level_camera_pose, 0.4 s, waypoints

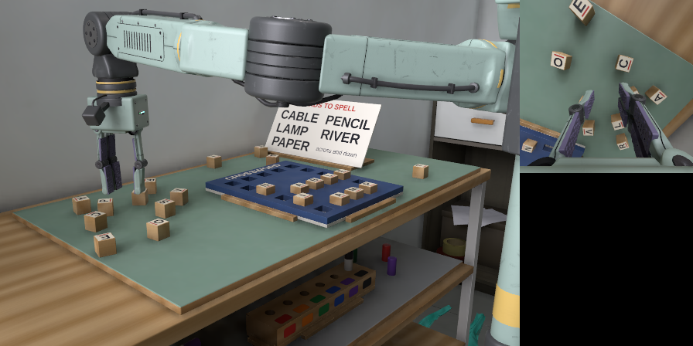R -232 252 865, 1 100 0, -96 1 29, 40. Base. Camera 335, 0 27 96, 100 1 0
R442563466501600500404501529040 B500500500

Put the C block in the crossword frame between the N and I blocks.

R431566457500600500414500551040
